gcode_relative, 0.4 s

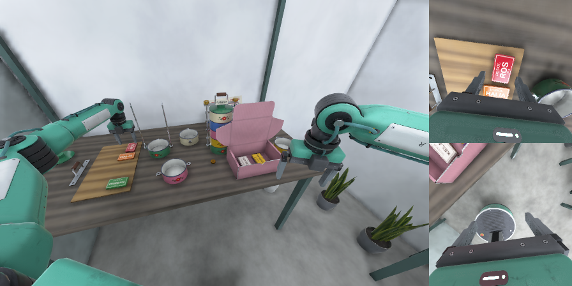R 474 -163 197, 0 0 -100, 0 -100 0, 110. L 662 649 61, -1 1 -100, 42 -91 -1, 68. Base. Camera 140 22 537, 78 19 -60, 23 -97 0

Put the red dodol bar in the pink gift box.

T2 G91 G1 X-4.2 Y-2.7 Z-33.0
